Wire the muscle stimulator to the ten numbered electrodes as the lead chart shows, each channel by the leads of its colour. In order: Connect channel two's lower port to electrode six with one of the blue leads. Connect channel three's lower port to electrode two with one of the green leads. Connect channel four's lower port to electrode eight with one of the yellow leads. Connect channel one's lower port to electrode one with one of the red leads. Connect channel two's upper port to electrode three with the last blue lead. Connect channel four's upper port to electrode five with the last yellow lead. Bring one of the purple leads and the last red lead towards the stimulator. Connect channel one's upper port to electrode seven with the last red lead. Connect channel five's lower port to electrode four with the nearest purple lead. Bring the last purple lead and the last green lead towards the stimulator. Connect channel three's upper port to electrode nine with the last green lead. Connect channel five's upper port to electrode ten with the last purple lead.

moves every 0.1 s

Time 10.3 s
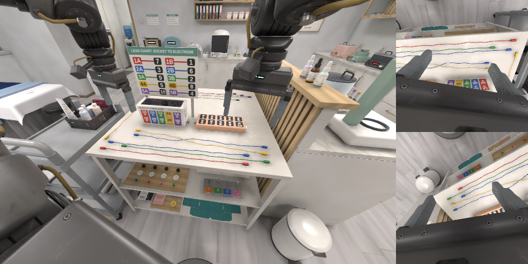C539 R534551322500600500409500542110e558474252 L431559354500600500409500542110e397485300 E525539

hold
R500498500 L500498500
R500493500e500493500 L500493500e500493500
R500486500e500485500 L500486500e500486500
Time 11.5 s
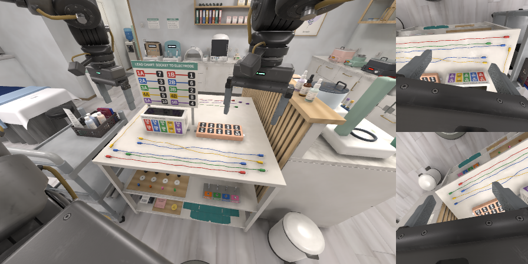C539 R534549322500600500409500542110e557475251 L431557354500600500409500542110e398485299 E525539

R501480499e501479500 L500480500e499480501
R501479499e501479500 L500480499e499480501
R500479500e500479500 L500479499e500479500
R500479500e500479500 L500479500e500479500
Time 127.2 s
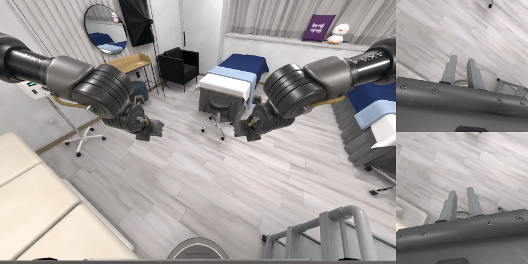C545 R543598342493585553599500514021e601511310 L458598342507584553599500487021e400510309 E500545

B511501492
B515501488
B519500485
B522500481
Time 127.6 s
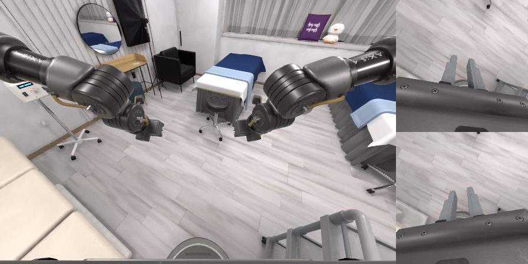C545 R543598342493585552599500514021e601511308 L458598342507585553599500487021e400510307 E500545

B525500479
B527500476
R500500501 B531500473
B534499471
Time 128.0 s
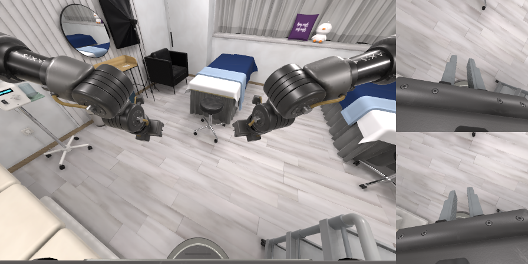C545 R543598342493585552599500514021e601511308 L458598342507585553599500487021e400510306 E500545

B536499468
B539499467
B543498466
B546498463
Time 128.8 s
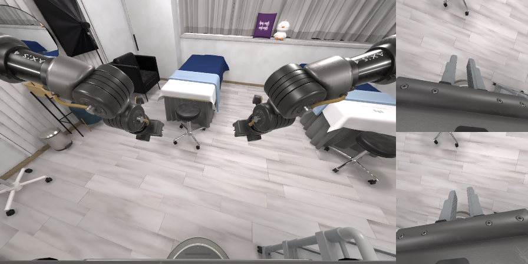C545 R543598342493585552599500514021e601511307 L458598342507585553599500487021e400510304 E500545

B557497461
B559497460
B562497459
B564497458
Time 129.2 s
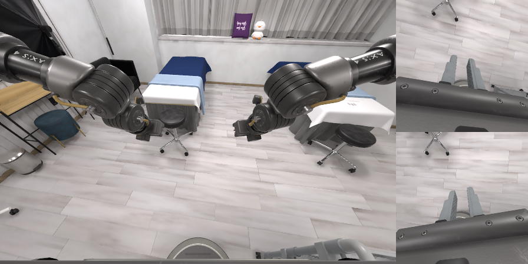C545 R543598342493585552599500514021e601511307 L458598342507585553599500487021e399510304 E500545

R501501501 B564497458
B566496456
B567496456
B569496457
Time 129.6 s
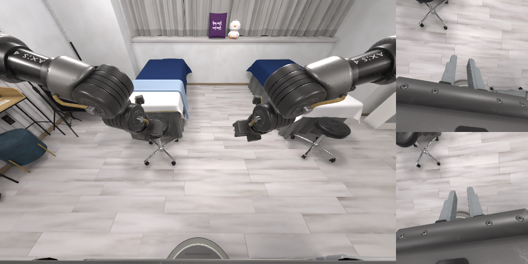C545 R543598342493585552599500514021e600511307 L458598342507585553599500487021e399510303 E500545

B571496455
B572496454
L501500501 B573496453
B573496453
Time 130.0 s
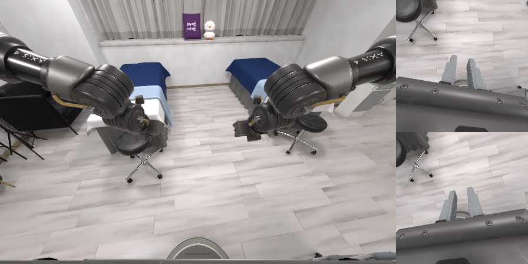C545 R543598342493585552599500514021e601511307 L458598342507585553599500487021e399510302 E500545

B573496452
B573496452
B574496451
B574496452
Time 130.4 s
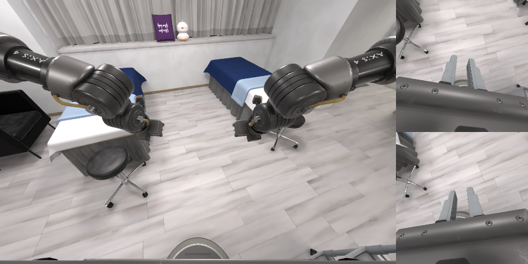C545 R543598342493585552599500514021e600511307 L458598342507585553599500487021e399510303 E500545

B574496452
B576496451
B574496453
B574497452
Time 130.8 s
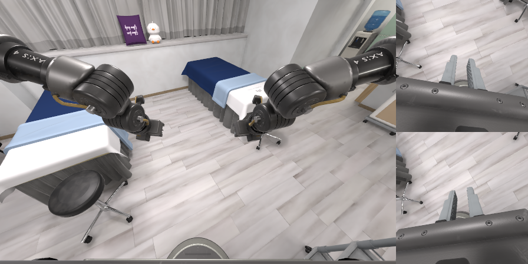C545 R543598342493585552599500514021e600511306 L458598342507585553599500487021e399510302 E500545

B573497453
B573497452
B572497452
B571497453
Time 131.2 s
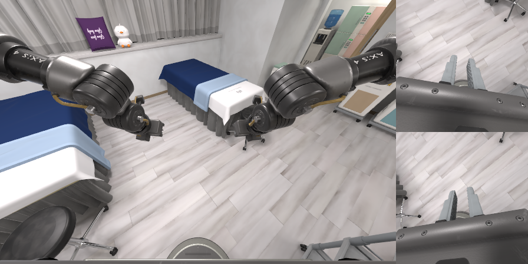C545 R543598342493585552599500514021e600511307 L458598342507585553599500487021e399510303 E500545

B569497455
B569497455
B569497455
B567497456
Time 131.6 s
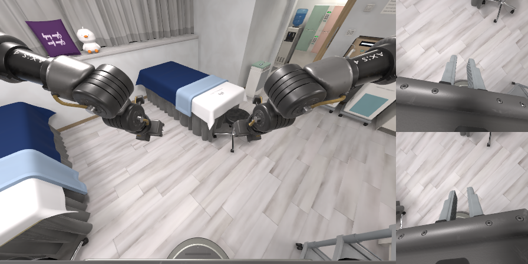C545 R543598342493585552599500514021e600511307 L458598342507585553599500487021e399510303 E500545

B565497457
B562497460
B561498461
B560498462
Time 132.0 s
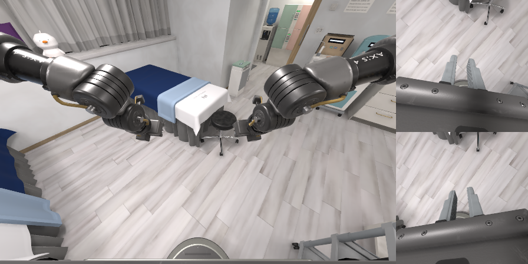C545 R543598342493585552599500514021e600511307 L458598342507585553599500487021e399510303 E500545

B558498462
B555498464
B552498466
B550498467
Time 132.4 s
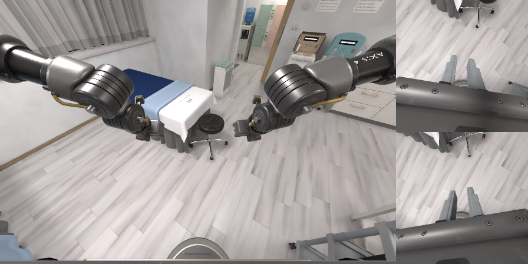C545 R543598342493585552599500514021e601511307 L458598342507585553599500487021e400510304 E500545

B548499470
B545499472
B543499471
B540499473
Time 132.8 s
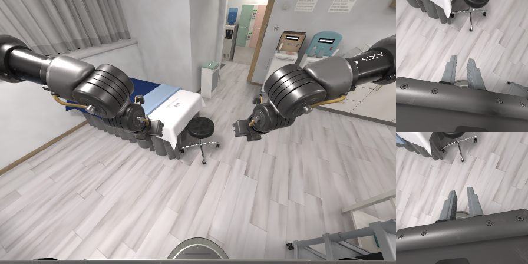C545 R543598342493585552599500514021e601511307 L458598342507585553599500487021e400510305 E500545

B538499476
L500499499 B535499478
B531499480
B528499482
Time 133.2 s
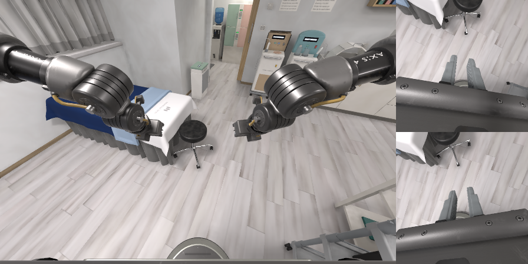C545 R543598342493585552599500514021e601511308 L458598342507585553599500487021e400510305 E500545

R499499499 L499499498 B525500484
R499499499 B522500487
B519500488
B516500489
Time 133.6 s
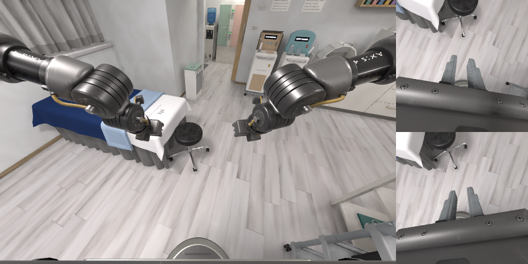C545 R543598342493585552599500514021e601511308 L458598342507585553599500487021e400510307 E500545

B513500491
B510500492
B506500494
B503500496
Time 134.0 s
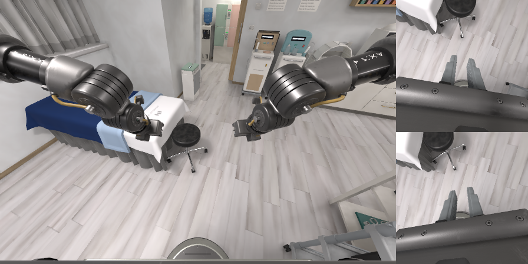C545 R543598342493585552599500514021e601511308 L458598342507585553599500487021e400510308 E500545

hold
hold
hold
hold
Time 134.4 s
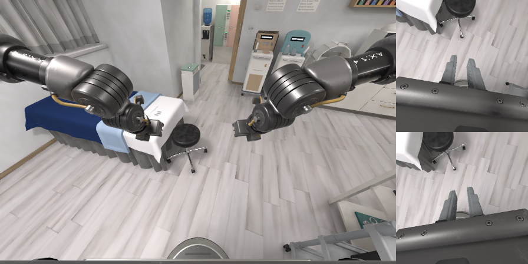C545 R543598342493585552599500514021e602511309 L458598342507585553599500487021e400510308 E500545

hold
hold
hold
hold
B502500499
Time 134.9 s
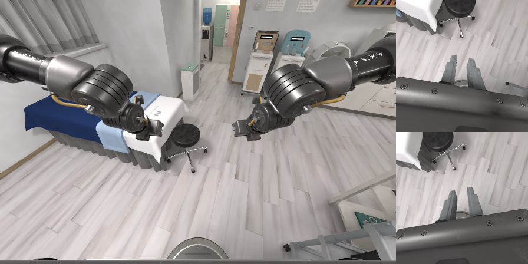C545 R543598342493585552599500514021e602511309 L458598342507585553599500487021e400510308 E500545

B507500495
B513500490
B519500485
B525500482
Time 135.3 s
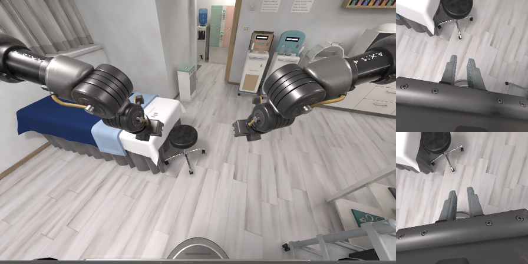C545 R543598342493585553599500514021e602511310 L458598342507585553599500487021e401510309 E500545

B531499478
B537499473
R501501501 B541499470
B546499465
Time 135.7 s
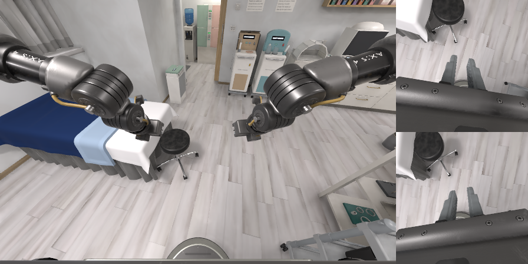C545 R543598342493585552599500514021e602511309 L458598342507585553599500487021e400510309 E500545

L501500501 B551498460
L502501502 B555498457
B559498455
R502500500 B563497451
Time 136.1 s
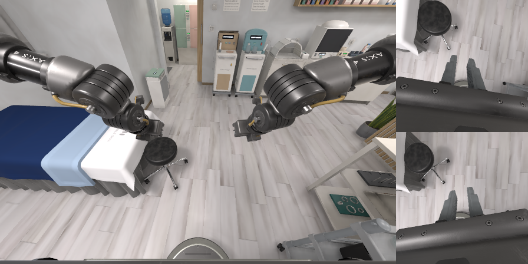C545 R543598342493585552599500514021e602511309 L458598342507585553599500487021e401510309 E500545

L501500501 B565497448
B568497447
B570496446
B571496444
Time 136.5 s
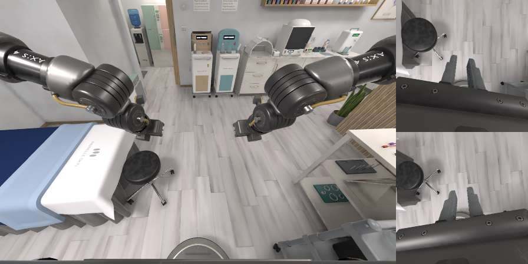C545 R544598342493585552599500514021e602511309 L458598342507585553599500487021e401510309 E500545

B571496445
R501500500 B572496445
B572496445
B571496446
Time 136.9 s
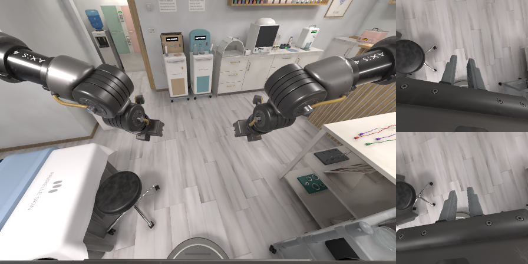C545 R544598342493585552599500514021e602511309 L458598342507585553599500487021e401510308 E500545

B569496447
B567496449
B565497450
B562497453
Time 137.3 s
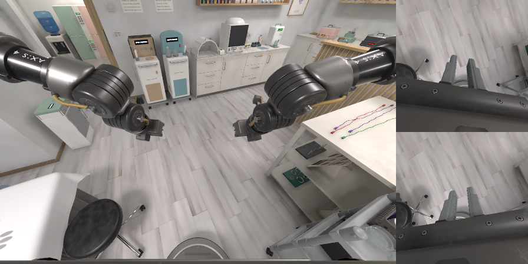C545 R543598342493585552599500514021e602511308 L458598342507585553599500487021e401510308 E500545

B559497454
B555497457
B551498462
B546498466
